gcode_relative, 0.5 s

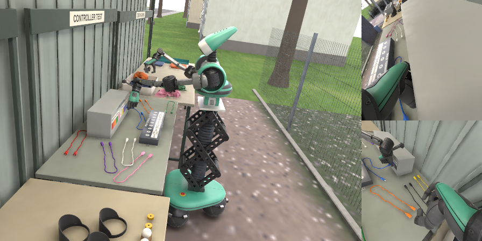R 486 -407 1072, -14 26 -96, 87 49 0, 14, tips 18 26 107, 17 67 107, 6 43 74, -10 40 66, -22 40 59. L 581 15 880, 20 -10 -97, 8 -99 12, 1, tips 17 -36 106, 18 -59 108, 6 -45 63, -11 -43 56, -22 -42 51. Base. Camera 244 2080 1646, -3 -93 -36, -99 -2 13

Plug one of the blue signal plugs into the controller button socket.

T1 G91 G1 X-0.2 Y0.0 Z0.1 A0.0 B0.0 C0.0 S14.4
T2 G91 G1 X5.4 Y-0.9 Z0.3 A0.0 B0.0 C0.0 S0.0
T2 M100 (thumb) 0.3 -0.4 -2.6
T2 M100 (index) -0.2 -0.8 1.6
